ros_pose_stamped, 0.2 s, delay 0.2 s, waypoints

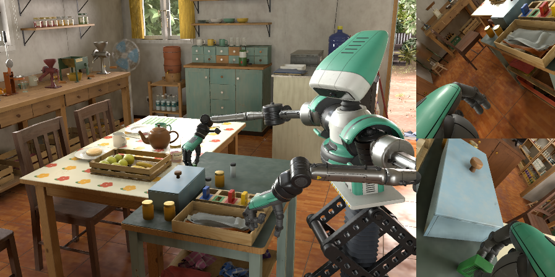R 618 -472 867, 0 0 -100, 78 62 0, 14, tips 15 31 125, 24 61 126, 7 61 126, -10 40 67, -21 40 60. L 412 417 1003, 0 -1 -100, -78 63 0, 57, tips 15 -11 124, 24 -83 125, 6 -83 125, -10 -40 66, -22 -39 59. Base. Camera 590 1484 1594, -2 -96 -29, -100 3 -2
right_pose: {position: {x: 0.6178, y: -0.4718, z: 0.8671}, orientation: {x: 0.433, y: 0.901, z: 0.001, w: 0.001}}
right_gripper: {position: 0.0144}
right_thumb: {thumb_x: 0.0150, thumb_y: 0.0314, thumb_z: 0.1246}
right_index: {index_x: 0.0240, index_y: 0.0609, index_z: 0.1255}
right_middle: {middle_x: 0.0065, middle_y: 0.0608, middle_z: 0.1255}
right_ring: {ring_x: -0.0098, ring_y: 0.0402, ring_z: 0.0666}
right_little: {little_x: -0.0211, little_y: 0.0395, little_z: 0.0596}
left_pose: {position: {x: 0.4124, y: 0.4167, z: 1.0029}, orientation: {x: 0.433, y: -0.901, z: 0.003, w: 0.004}}
left_gripper: {position: 0.0568}
left_thumb: {thumb_x: 0.0146, thumb_y: -0.0110, thumb_z: 0.1243}
left_index: {index_x: 0.0238, index_y: -0.0826, index_z: 0.1253}
left_middle: {middle_x: 0.0064, middle_y: -0.0829, middle_z: 0.1254}
left_ring: {ring_x: -0.0098, ring_y: -0.0400, ring_z: 0.0661}
left_little: {little_x: -0.0216, little_y: -0.0387, little_z: 0.0592}
base: {forward: 0.0000, left: 0.0000, turn_left: 0.000}

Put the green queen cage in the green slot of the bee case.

right_pose: {position: {x: 0.6178, y: -0.4718, z: 0.8670}, orientation: {x: 0.430, y: 0.903, z: 0.001, w: 0.002}}
right_gripper: {position: 0.0000}
right_thumb: {thumb_x: 0.0159, thumb_y: 0.0424, thumb_z: 0.1210}
right_index: {index_x: 0.0231, index_y: 0.0563, index_z: 0.1238}
right_middle: {middle_x: 0.0061, middle_y: 0.0557, middle_z: 0.1234}
right_ring: {ring_x: -0.0098, ring_y: 0.0402, ring_z: 0.0640}
right_little: {little_x: -0.0212, little_y: 0.0395, little_z: 0.0576}
left_pose: {position: {x: 0.4123, y: 0.4168, z: 1.0031}, orientation: {x: 0.429, y: -0.903, z: 0.003, w: 0.004}}
left_gripper: {position: 0.0562}
left_thumb: {thumb_x: 0.0148, thumb_y: -0.0115, thumb_z: 0.1243}
left_index: {index_x: 0.0238, index_y: -0.0828, index_z: 0.1253}
left_middle: {middle_x: 0.0064, middle_y: -0.0831, middle_z: 0.1254}
left_ring: {ring_x: -0.0099, ring_y: -0.0410, ring_z: 0.0657}
left_little: {little_x: -0.0211, little_y: -0.0388, little_z: 0.0585}
base: {forward: 0.0000, left: -0.0001, turn_left: 0.001}
